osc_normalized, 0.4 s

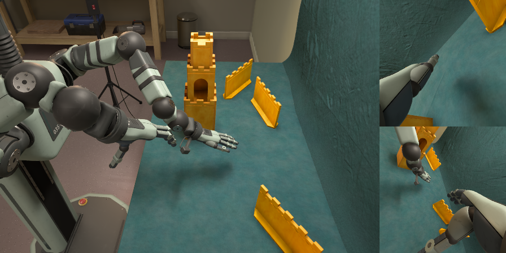R 459 -240 380, -1 1 -100, 77 64 0, 81, tips 13 -26 94, 18 104 95, 3 105 96, -10 106 92. L 619 47 84, 13 3 -99, -96 -24 -14, 24, tips 46 -87 63, 22 -118 85, 3 -129 85, -15 -121 82. Camera 601 -641 822, -7 74 -66, 100 8 -1

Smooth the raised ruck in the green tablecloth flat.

done
